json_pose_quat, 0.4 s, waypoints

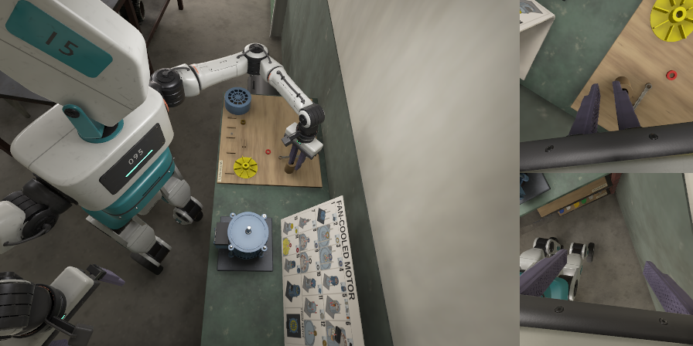R 309 -315 357, 0 0 -100, 0 -100 0, 128. L 480 377 136, 4 -5 -100, -96 27 -6, 22. Base. Camera 556 -174 1019, -17 44 -88, 85 51 9
{"right": {"position": [0.309, -0.315, 0.357], "rotation": [0.000, -1.000, 0.001, 0.000], "gripper": 0.128}, "left": {"position": [0.480, 0.377, 0.136], "rotation": [0.000, -0.603, 0.797, -0.035], "gripper": 0.022}, "base": [0.000, 0.000, 0.000]}

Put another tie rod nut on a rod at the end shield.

{"left": {"position": [0.473, 0.489, 0.093], "rotation": [0.001, -0.759, 0.651, -0.011]}}
